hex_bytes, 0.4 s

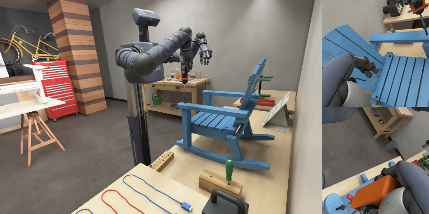R 136 90 982, 4 100 -1, 13 1 99, 36, tips 20 21 124, 20 72 125, 4 72 126, -12 62 121, -28 67 109. L 317 61 1221, 0 100 0, -13 0 99, 73, tips 15 -3 125, 24 -91 126, 6 -91 125, -10 -40 66, -22 -40 59. Base. Camera 664, -2 30 95, 100 7 0

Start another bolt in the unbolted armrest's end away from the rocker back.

80780084D800800800C768008008008008008008008008008008008008008008008008008008008008003BF800800800800800800800800800800800800800800800800800800
